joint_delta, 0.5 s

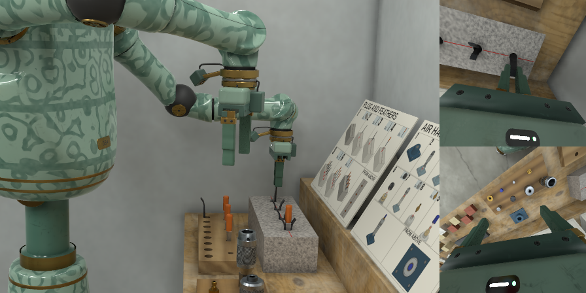R joints 96 29 -104 92 -114 94 -146, 471 -131 344, 0 0 -100, 0 100 0, 110. L joints 29 34 -2 60 69 -112 40, 446 501 147, -1 -2 -100, -31 95 -2, 12. Torso joints 557. Base. Camera 723 -1195 548, -25 95 -17, 96 26 3

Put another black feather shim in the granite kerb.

R500499500498500500499500 L514483471423440597442488 B500500500
